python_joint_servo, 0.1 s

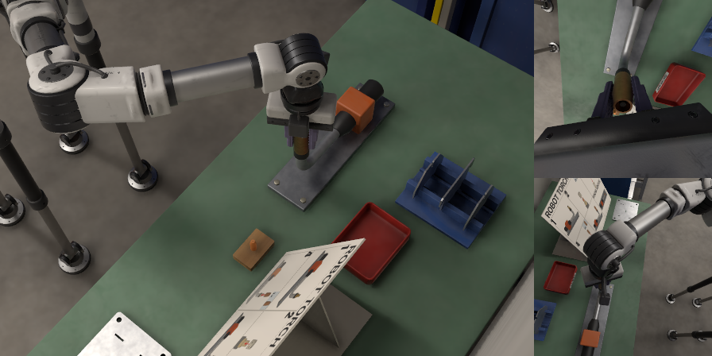R joints 40 109 -91 87 -71 90 113, 796 47 154, 0 0 -100, 92 40 0, 28. Torso joints 572. Camera 1166 -557 1265, -30 40 -87, 83 55 -3
arm.servo_j([0.699, 1.899, -1.592, 1.517, -1.241, 1.565, 1.970])
arm.gripper.move(0.028)
torso.move(0.572)

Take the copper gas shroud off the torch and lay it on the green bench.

arm.servo_j([0.699, 1.904, -1.588, 1.514, -1.237, 1.570, 1.969])
arm.gripper.move(0.000)
